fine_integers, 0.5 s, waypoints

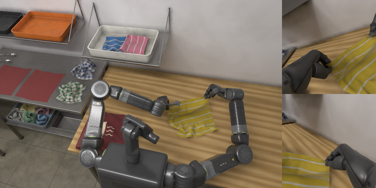R 641 -276 111, -6 49 -87, 95 30 10, 0, tips 14 42 126, 20 51 126, 4 48 126, -12 47 122, -27 49 109. L 512 -66 110, 15 -22 -96, -95 -32 -8, 0, tips 15 -45 122, 22 -58 125, 4 -54 123, -13 -52 122, -28 -54 109. Base. Camera -302 -249 1293, 58 24 -78, 27 -96 -10
64142,-27550,11126,-15930,-22368,-5269,0,1421,4218,12557,1958,5088,12570,373,4847,12591,-1236,4728,12202,-2727,4874,10938,51156,-6603,10995,24484,-17787,3892,0,1508,-4527,12163,2172,-5801,12521,380,-5350,12288,-1283,-5221,12195,-2760,-5440,10915,0,0,0

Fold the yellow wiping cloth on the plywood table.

70345,-23649,7527,-16584,-22703,-5352,0,1724,6817,11520,1936,3571,11977,474,4021,12188,-1236,4806,12201,-2719,4871,10938,57393,-2679,7402,24949,-17726,4289,0,1756,-5728,11630,2059,-4665,12091,387,-5345,12288,-1284,-5214,12196,-2755,-5435,10916,10,12,-2
